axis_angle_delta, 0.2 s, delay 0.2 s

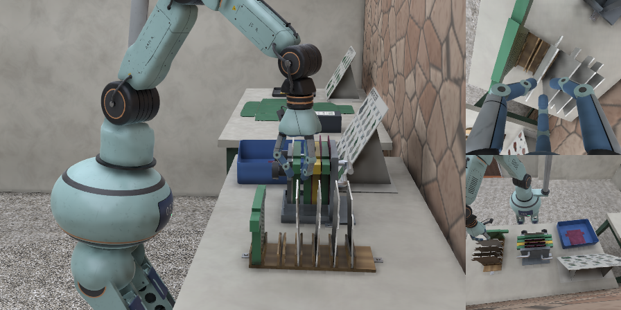R 437 -247 1014, 1 1 -100, 100 0 1, 26, tips 0 -21 147, 18 10 147, -18 10 146. Base. Camera 455 -1629 1429, -12 96 -26, 99 12 -1

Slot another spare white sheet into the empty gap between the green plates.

position: -0.1 -0.6 -0.2; rotation: -0.68 0.74 -0.04 0.7; gripper: 2.6; thumb: 0.0 0.0 0.0; index: 0.0 0.0 0.0; middle: 0.0 0.0 0.1
base: 0.0 0.0 0.0
